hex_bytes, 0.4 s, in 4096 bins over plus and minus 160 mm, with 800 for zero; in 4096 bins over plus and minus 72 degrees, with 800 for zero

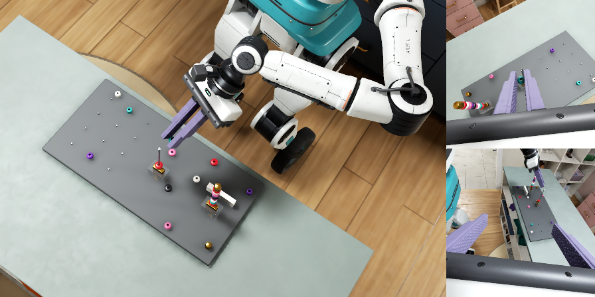R -135 957 955, 43 57 -70, -81 -10 -58, 128. L 16 1148 514, -53 78 -34, -54 1 84, 14. Camera 1344, 10 91 39, 99 -11 0

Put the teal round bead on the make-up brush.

80080080080080080000084882282A800800800FFA
